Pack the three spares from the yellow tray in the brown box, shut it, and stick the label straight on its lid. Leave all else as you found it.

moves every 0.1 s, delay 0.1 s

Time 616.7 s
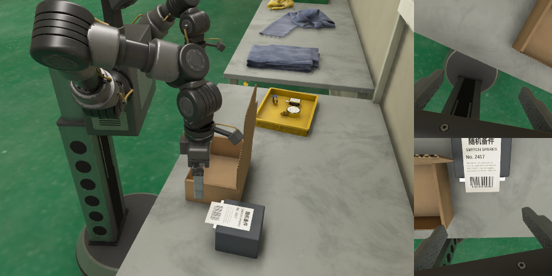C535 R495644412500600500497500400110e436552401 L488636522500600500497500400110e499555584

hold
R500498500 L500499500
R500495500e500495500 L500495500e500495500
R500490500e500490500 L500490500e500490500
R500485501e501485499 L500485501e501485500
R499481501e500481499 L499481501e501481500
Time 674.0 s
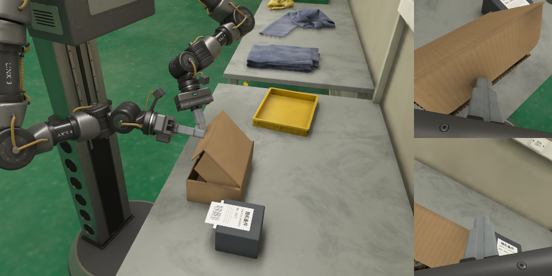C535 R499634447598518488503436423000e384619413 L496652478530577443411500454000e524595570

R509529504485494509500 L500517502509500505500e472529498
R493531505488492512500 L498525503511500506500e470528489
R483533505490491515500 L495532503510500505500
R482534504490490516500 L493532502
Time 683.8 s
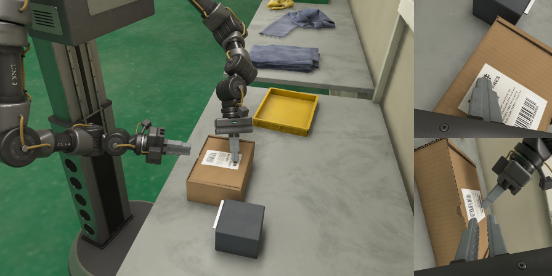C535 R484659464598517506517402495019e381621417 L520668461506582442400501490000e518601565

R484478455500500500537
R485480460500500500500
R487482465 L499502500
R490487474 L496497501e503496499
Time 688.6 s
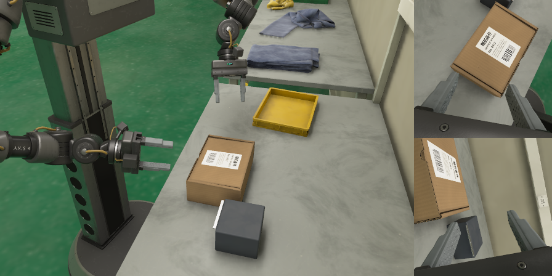C535 R475646438598516506517401496070e371605394 L517636499505585447400500491070e529581595

hold
hold
hold
hold
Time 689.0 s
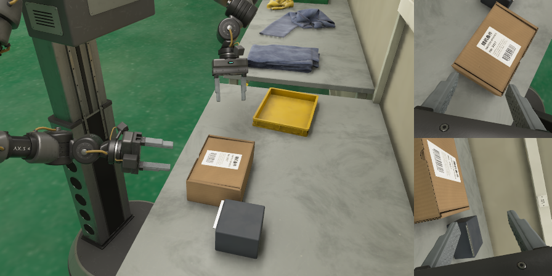C535 R475646438598516506517401496070e371605394 L517635499505585447400500491070e530581595

hold
hold
hold
hold
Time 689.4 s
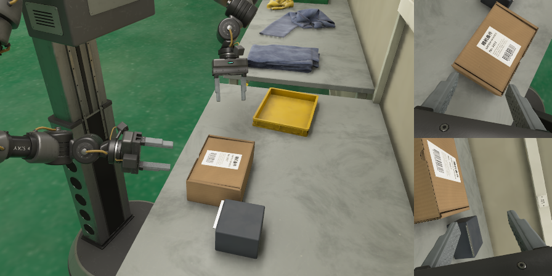C535 R475646438598516506517401496070e371605394 L517635499505585447400500491070e530581595

hold
hold
hold
hold
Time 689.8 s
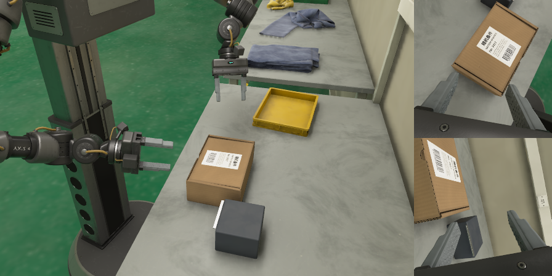C535 R475646438598516506517401496070e371605394 L517635499505585447400500491070e530581595

done
